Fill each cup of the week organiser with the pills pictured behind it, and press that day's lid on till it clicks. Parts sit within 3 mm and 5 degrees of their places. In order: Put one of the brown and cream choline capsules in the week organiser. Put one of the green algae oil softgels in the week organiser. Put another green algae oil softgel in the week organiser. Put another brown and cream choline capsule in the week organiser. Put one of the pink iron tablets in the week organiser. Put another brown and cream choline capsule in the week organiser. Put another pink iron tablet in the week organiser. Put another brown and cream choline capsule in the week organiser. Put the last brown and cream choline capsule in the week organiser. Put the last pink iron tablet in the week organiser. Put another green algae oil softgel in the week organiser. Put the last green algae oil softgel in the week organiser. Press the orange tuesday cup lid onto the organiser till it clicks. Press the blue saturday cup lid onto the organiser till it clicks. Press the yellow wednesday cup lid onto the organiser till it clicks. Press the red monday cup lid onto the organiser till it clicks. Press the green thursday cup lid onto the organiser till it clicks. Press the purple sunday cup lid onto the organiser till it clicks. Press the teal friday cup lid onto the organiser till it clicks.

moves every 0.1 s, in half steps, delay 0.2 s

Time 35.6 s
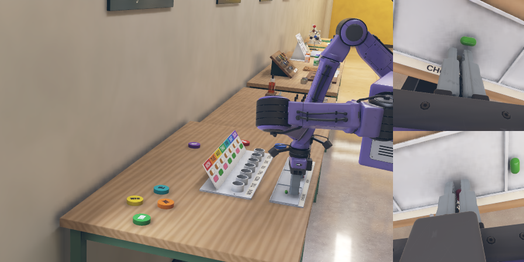C516 R603659703500600500529500596009e634525705 L591659662500600500507500600007e556575591

R435482575500418500500 L413476531500430500500
R430490581500414500500 L408484535500426500500
R430492581500412500500 L408486535500426500500e501516502
R430494581500412500500 L408488535500424500500e500516508
R430494581501412502500 L408488535500424500500
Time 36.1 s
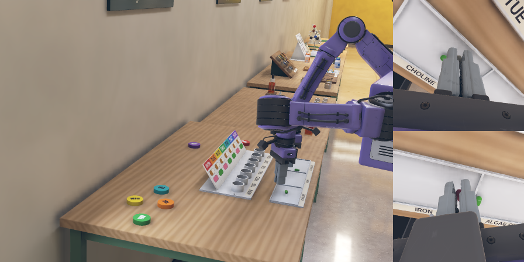C516 R591654717500600500474500596009e636529723 L575653668500600500460500592007e556576589

R430494581502414501500 L408490535500424500500
R430494581502414501500 L407492533500426500500
R435496575502418499500 L413498531500430500500
R441500567500426500500 L422506527501438502500
R458508551500442500500 L447516518501450502500
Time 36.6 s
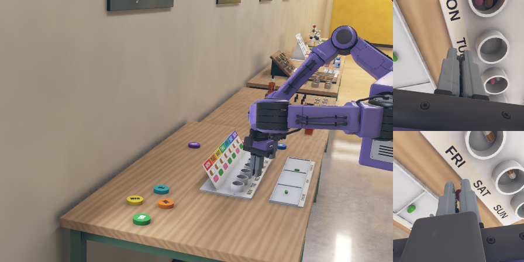C516 R576653734500600500421500561009e637541739 L555651675500600500418500557007e556578594

R472514534501456502500 L472524510501464502500
R486512516501474502500 L491520505500478500500
hold
hold
hold
